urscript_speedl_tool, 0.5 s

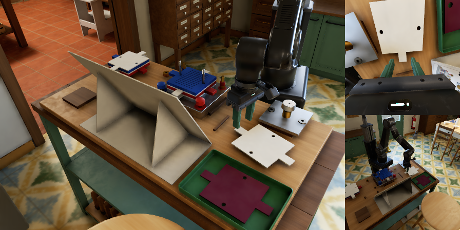R 182 564 670, 0 100 0, -79 0 -62, 46. Base. Camera 645, -4 62 78, 100 6 0

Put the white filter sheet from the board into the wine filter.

speedl(in_tool([0.000, 0.000, 0.016, 0.00, 0.00, -0.01]), a=5)
rq_move(149)
set_base([0.000, 0.000, 0.000])
